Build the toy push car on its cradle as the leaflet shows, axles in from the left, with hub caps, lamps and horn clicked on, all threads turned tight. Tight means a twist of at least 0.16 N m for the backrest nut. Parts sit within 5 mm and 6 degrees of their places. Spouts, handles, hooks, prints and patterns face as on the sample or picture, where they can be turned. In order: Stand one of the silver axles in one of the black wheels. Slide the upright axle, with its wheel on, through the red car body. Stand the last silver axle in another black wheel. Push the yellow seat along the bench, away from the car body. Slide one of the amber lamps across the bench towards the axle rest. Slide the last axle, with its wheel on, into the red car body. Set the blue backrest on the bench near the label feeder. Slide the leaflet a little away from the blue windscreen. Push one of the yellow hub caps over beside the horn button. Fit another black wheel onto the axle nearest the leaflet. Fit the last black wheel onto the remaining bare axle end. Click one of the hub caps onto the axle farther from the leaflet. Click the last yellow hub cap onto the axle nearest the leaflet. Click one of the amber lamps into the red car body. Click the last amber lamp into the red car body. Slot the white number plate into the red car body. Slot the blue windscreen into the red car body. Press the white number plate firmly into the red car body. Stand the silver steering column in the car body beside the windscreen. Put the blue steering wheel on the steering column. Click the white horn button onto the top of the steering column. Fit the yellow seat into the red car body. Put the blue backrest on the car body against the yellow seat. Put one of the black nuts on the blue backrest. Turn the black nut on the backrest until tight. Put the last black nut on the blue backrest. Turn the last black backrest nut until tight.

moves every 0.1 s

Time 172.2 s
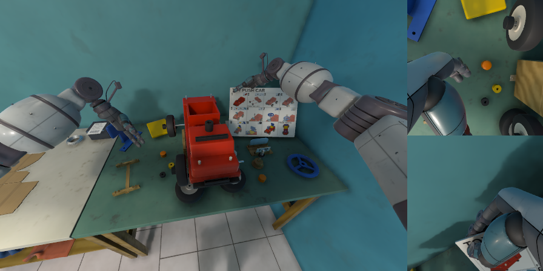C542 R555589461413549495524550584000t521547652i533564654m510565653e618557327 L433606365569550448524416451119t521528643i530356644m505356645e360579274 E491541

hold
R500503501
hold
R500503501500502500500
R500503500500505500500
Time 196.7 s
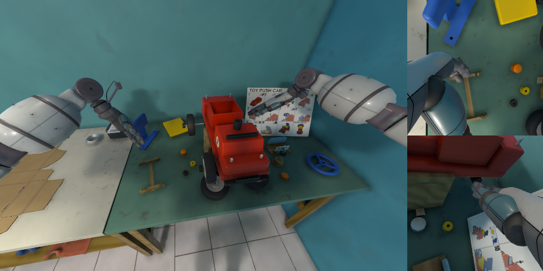C542 R599611408513599490420517558035t573628592i538677620m507690626e652563296 L433607365569550448524416451119t521528643i530356644m505356645e360579274 E491541

hold
hold
B496500500
B483499500
B467499500
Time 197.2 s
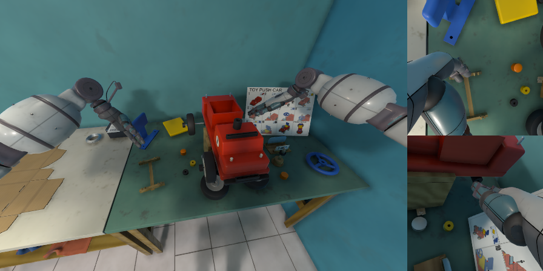C542 R599612407514599490420517558035t573628592i538677620m506690626e653563294 L433608364569549447524416452119t521528643i530356644m505356645e360579272 E491541

B456499500
R502494493 B455499500
B463499500
B480499501
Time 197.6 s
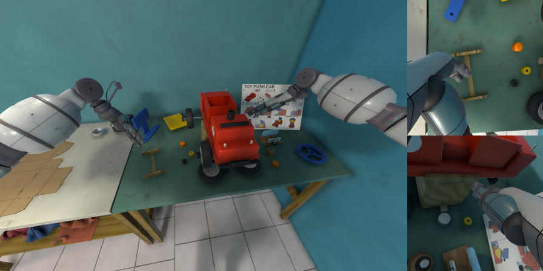C541 R599611408513599491420516558035t573628592i538677620m506690626e652563296 L433606365569550448524416451119t521528643i530356644m505356645e360580274 E491541

hold
hold
hold
hold
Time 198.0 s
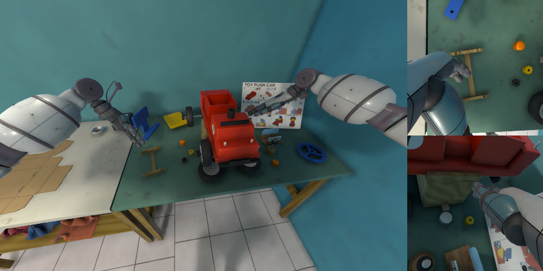C542 R599612407514599490420517558035t573628592i538677620m506690626e653563294 L433608364569549448524416452119t521528643i530356644m505356645e360579272 E491541

hold
hold
hold
hold
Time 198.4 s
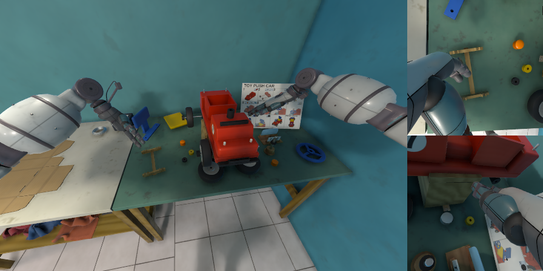C542 R599611408513599490420517558035t573628592i538677620m506690626e652563296 L433607365569550448524416451119t521528643i530356644m505356645e360579274 E491541

hold
hold
Rt501500501
Rt522484506i498497502m500498501
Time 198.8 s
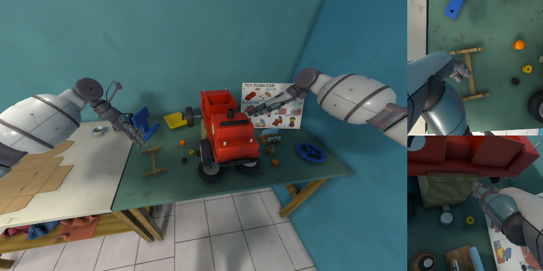C542 R599612408513599490420517558036t573628592i538677620m506690626e652563296 L433607365569550448524416451119t521528643i530356644m505356645e360579274 E491541

Rt536447525i496494504m500490505
Rt522405543i493487508m499484505
Rt475377545i494486508m499479503
Rt423377520m499481500
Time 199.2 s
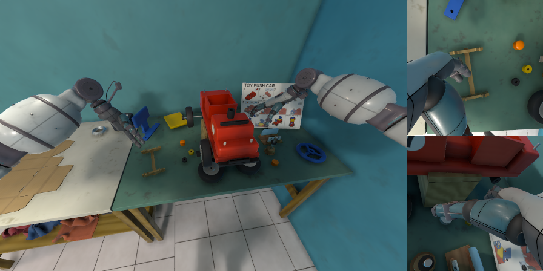C542 R599612408513599490420517558106t601542634i531665628m506673632e652563295 L433607365569550448524416452119t521528643i530356644m505356645e360579274 E491541

Rt424416499m500488499
Rt449456486
Rt480483488
Rt493494493
